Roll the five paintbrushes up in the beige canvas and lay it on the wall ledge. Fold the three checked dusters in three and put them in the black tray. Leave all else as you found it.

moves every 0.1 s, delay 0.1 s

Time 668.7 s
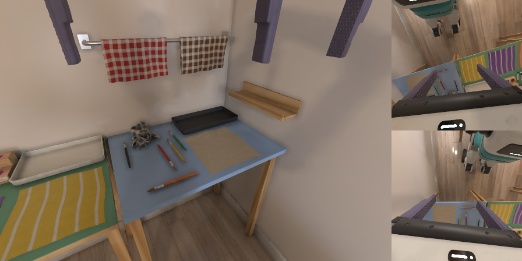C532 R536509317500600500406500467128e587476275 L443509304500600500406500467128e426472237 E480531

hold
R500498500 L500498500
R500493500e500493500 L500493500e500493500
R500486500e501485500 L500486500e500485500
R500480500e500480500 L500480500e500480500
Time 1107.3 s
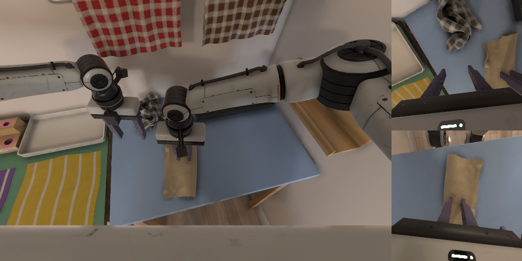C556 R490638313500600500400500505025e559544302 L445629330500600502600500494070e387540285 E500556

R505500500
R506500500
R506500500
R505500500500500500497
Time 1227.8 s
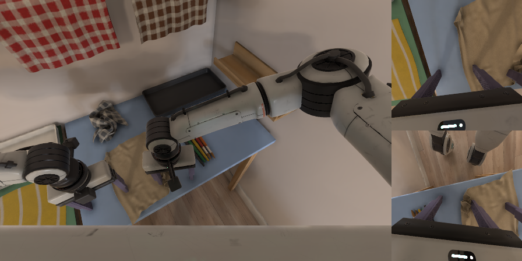C555 R483641299501600500401501485090e551545305 L431642285500600500588500548099e367546256 E500556

R507500502
R507501501 L499503500
R508501502500500500495
R508500502
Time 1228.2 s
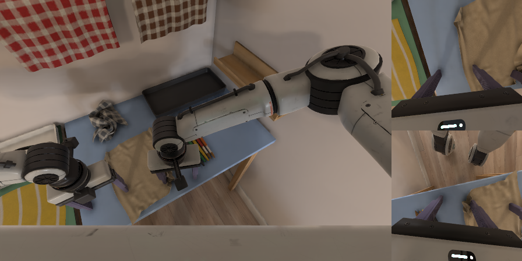C555 R486641300501600500401501485087e554544305 L431641285500600500588500548099e367546256 E500556

R507500501500500500497
R507500501
R508500501
R508500501
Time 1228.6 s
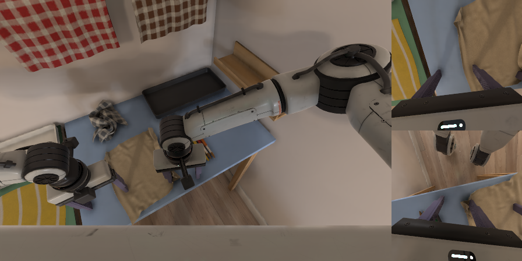C555 R490641300501600500401501485079e558544306 L431641285500600500588500548099e367546256 E500556

R508501501500500500495
R508501502
R507500502
R507500502
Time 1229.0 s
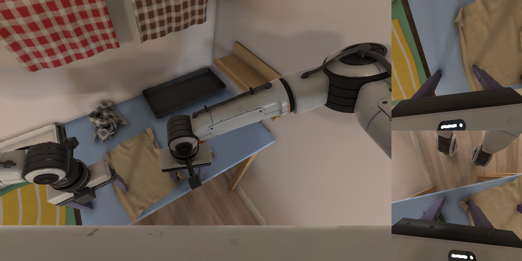C555 R493641301501600500401501485074e561543306 L431641285500600500588500548099e367546256 E500556

R507500501500500499495
R508500501
R508500502499500500497
R507500502
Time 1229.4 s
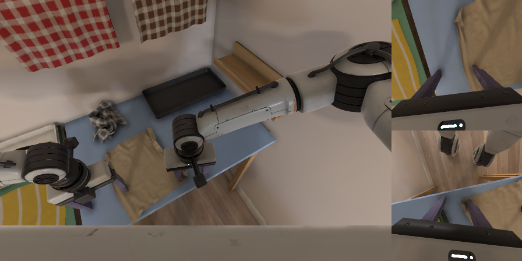C555 R497641301502600501401502485069e564543306 L431641285500600500588500548099e367546256 E500556

R507500501
R508500501
R507500502500500500495e505495500
R507500502
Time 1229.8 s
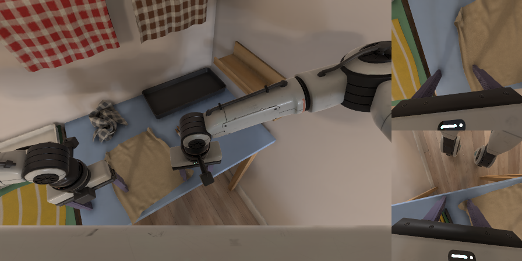C555 R500641302501600500401501485066e568543305 L431641285500600500588500548099e367546256 E500556

R508501501
R508501501
R507500501500500500495
R508500501
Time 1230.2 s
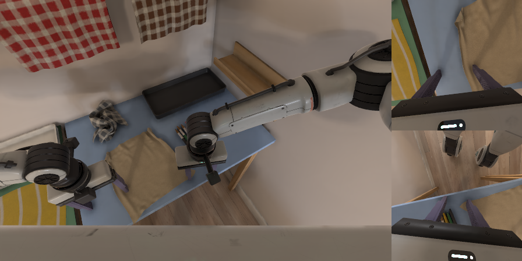C555 R503641302501600500401501485061e570542305 L431642285500600500588500548099e367546256 E500556

R507500501
R504500501
hold
hold
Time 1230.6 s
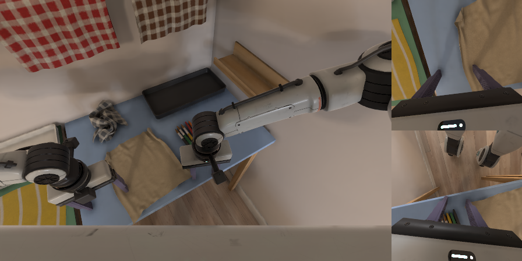C555 R506641303501600500401501485056e573541305 L431642285500600500588500548099e367546256 E500556

hold
R499499500 L499501500
R499497501 L499499500
R498493501 L500495500
R496490501 L500490501
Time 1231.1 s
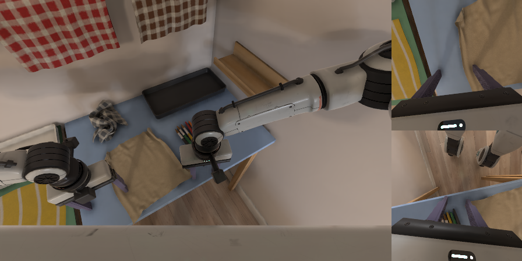C556 R506641303501600500401501485056e573541305 L431641285499600500588501548100e367546256 E500556

R494488501500499500500 L499487504
R492489502500497500511 L497487509500499500495
R489492502500494500500 L494489517
R486495501500492500522 L492491525500498500490
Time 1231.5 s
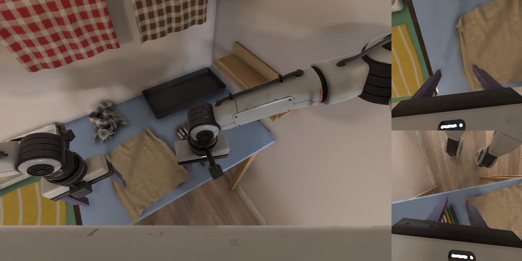C556 R503635304501600500402501482056e572539305 L430636288499600500588501548100e367544256 E500556

R484497500500491500500 L490493530499498500500
R482498501500490500532 L489494534500498500486
R481499501500489500500 L488495535500498500500
R481499501500488501511e483498501 L489495535500497500495
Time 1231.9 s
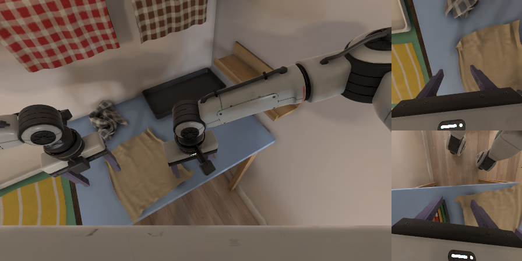C556 R495634304501600500405501468089e565538306 L426633301499600499586501551085e368543259 E500556

R482499500500489501500 L492496533500497500500
R483499499500492500504 L498497532501497500500
R483501498500494500500 L508499530501497501500
R484502496500496501504 L518501527501496500496
